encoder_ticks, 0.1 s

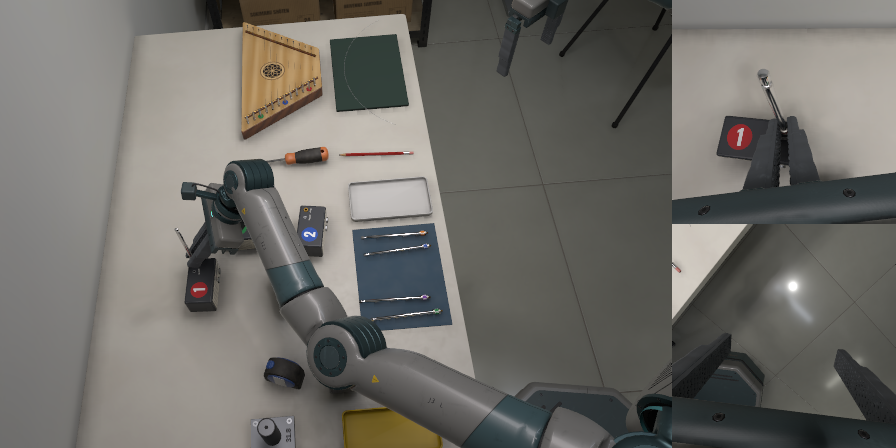R joints 98 39 -83 70 -88 103 -148, 721 -335 212, 0 0 -100, 0 -100 0, 128. L joints 71 22 -46 48 17 -95 -105, 858 453 74, 24 52 -82, 91 -42 0, 10. Torso joints 629. Camera 228 550 1126, 41 -30 -86, -64 -77 -4
3161,2487,1104,2850,1043,3222,369,128,2858,2296,1525,2591,2240,973,849,10,629

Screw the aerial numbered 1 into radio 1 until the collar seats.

3161,2487,1104,2848,1043,3222,368,128,2798,2383,1535,2754,2317,1026,696,0,629
